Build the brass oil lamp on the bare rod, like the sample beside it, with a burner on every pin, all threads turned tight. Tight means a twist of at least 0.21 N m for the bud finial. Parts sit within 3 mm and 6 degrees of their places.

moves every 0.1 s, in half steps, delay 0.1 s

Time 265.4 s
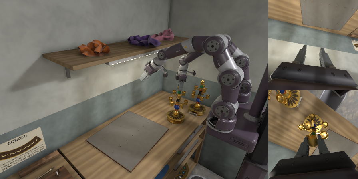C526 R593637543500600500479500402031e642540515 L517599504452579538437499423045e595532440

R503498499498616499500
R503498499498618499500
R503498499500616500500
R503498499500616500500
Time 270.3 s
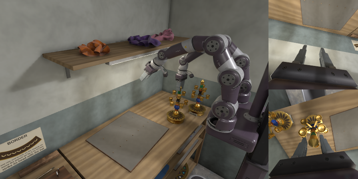C526 R593637543500600500443500418044e642540515 L517599504452579538437499423045e595532440

hold
hold
R503498499500502500460
R503498499500500500460
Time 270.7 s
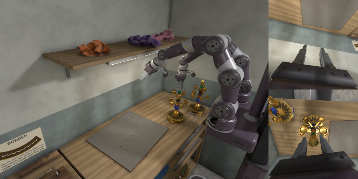C526 R593637543500600500452500412044e642540515 L517599504452579538437499423045e595532440

R501498498500500500460
R502498501500500500490
R502498501500508500490
R502498501500542500490
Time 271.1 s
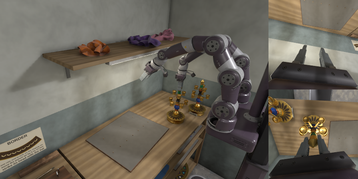C526 R593637543500600500452500412031e642541515 L517599504452579538437499423045e595532440

R502498501500578500500
R502498501500598500500
R502498501500602500500
R503498502500604500500
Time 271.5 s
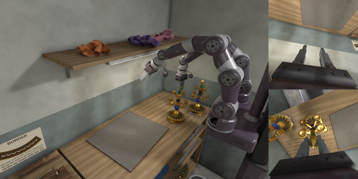C526 R593637543500600499413500450031e642541515 L517599504452579538437499423045e595532440

R503498502501604498500
R503498502501604498500
R503498502501600498500
R503498502501578498500
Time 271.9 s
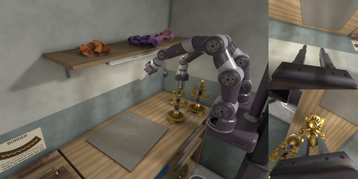C526 R593637543499600499402500520031e642540515 L517599504452579538437500423045e595532440

R504498500501554498500
R503498499500476500500
hold
hold
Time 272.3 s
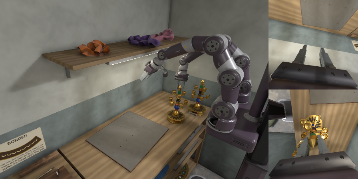C526 R593637543499600500405500532031e642540515 L517599504452579538437499423045e595532440

hold
hold
R503498499500514500500
R503498499500528500500
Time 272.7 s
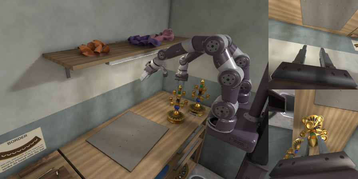C526 R593637543499600500406500533031e642540515 L517599504452579538437499423045e595532440

R503498499500536500500
R503498499500538500500
R503498499500538500500
R503498499500538500500
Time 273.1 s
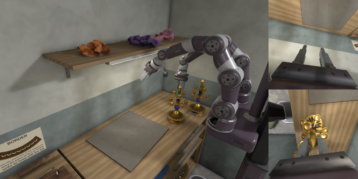C526 R593637543499600500417499556031e642540515 L517599504452579538437499423045e595532440

R503498499500536500500
R503498499500536500500
R503498499500528500500
R503498499500518500500
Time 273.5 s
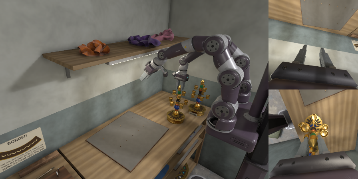C526 R593637543499600500433499574031e642540515 L517599504452579538437499423045e595532440

R503498499498514499500
R503498499498514499500
R503498499498514499500
R503498499498512499500
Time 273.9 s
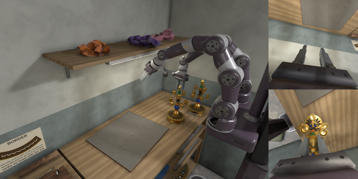C526 R593637543499600500439500579031e642540515 L517599504452579538437499423045e595532440

R503498499498510499500
hold
hold
R503498499498502499529
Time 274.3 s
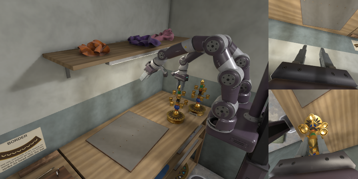C526 R593637543499600500442500581031e642540515 L517599504452579538437499423045e595532440

hold
hold
hold
R503498499500506500500
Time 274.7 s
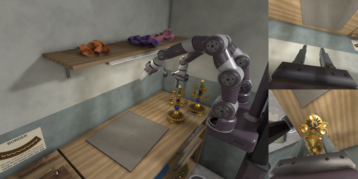C526 R593637543499600499442500582060e642541515 L517599504452579538437499423045e595532440

R503498499500534500500
R503498499500566500500
R503500499500582500500
R501500498500586500500
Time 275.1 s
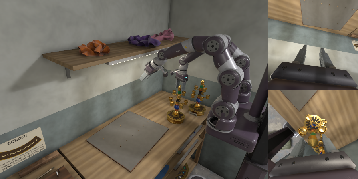C526 R593637544499600499478501597060e642540515 L517599504452579538437499423045e595532440

R501498498500586500500
R505498496501580498500
R518498490501552498500
R533498480
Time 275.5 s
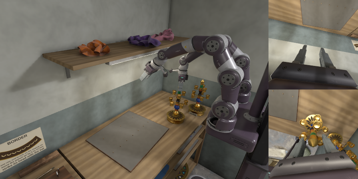C526 R594638543500600500530500595060e643540514 L517599504452579538437499423045e595532440

R552498469
R570498459
R583496452
R587496450
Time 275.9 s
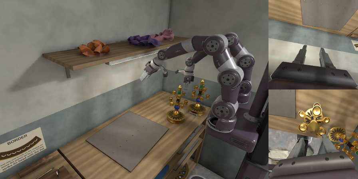C526 R607637535499600500531500595060e653535509 L517599504452579538437499423045e595532440

R584498451498500499500
R578500454
R562498463e541480476 Le500502500
R545498473e528484482
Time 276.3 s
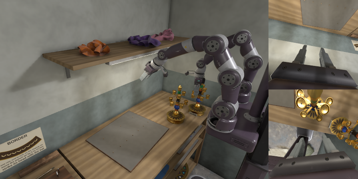C526 R623637526499600500531501595060e665530502 L517599504452579538437499423045e595532440

R524498487e512492491
Re504498498
hold
R501500498
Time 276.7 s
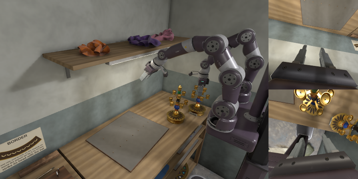C526 R625637525499600499531501595060e667529501 L517599504452579538437499423045e595532440

hold
hold
hold
hold
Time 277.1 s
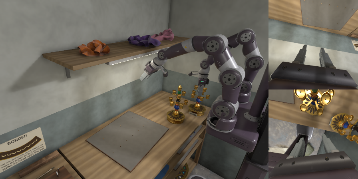C526 R625637524500600499531501595060e666529501 L517599504452579538437499423045e595532440

hold
hold
hold
hold
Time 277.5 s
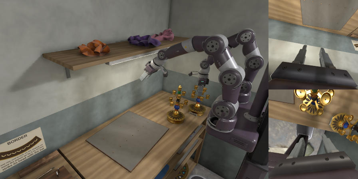C526 R625637524500600499531501595060e666529501 L517599504452579538437499423045e595532440

done
